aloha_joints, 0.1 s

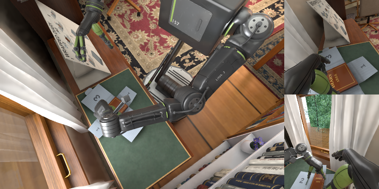R joints 47 71 -28 139 62 -64 85, 430 -154 303, 24 60 -76, 97 -18 17, 96, tips 15 -12 123, 21 106 124, 4 106 125, -13 107 122, -28 104 102. L joints 66 -1 -52 42 84 -85 -47, 526 -39 74, -30 -1 -95, -6 100 1, 69, tips 15 10 124, 15 -104 124, 6 -43 74, -10 -40 66, -21 -39 60. Torso joints 366. Base. Camera 608 235 798, -29 -27 -92, -66 75 -2
[1.155, -0.021, -0.909, 0.734, 1.460, -1.475, -0.829, 0.72, 0.015, 0.010, 0.124, 0.015, -0.104, 0.124, 0.006, -0.043, 0.074, -0.010, -0.040, 0.066, -0.021, -0.039, 0.060, 0.818, 1.234, -0.482, 2.426, 1.088, -1.111, 1.479, 1.00, 0.015, -0.012, 0.123, 0.021, 0.106, 0.124, 0.004, 0.106, 0.125, -0.013, 0.107, 0.122, -0.028, 0.104, 0.102, 0.366, 0.000, 0.000, 0.000]

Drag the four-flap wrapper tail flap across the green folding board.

[1.146, -0.008, -0.909, 0.768, 1.459, -1.476, -0.812, 0.72, 0.015, 0.011, 0.124, 0.015, -0.104, 0.124, 0.006, -0.043, 0.074, -0.010, -0.040, 0.066, -0.021, -0.039, 0.060, 0.821, 1.239, -0.477, 2.440, 1.089, -1.117, 1.490, 1.00, 0.015, -0.012, 0.123, 0.021, 0.106, 0.124, 0.004, 0.106, 0.125, -0.013, 0.107, 0.122, -0.028, 0.104, 0.102, 0.366, -0.021, 0.003, 0.068]
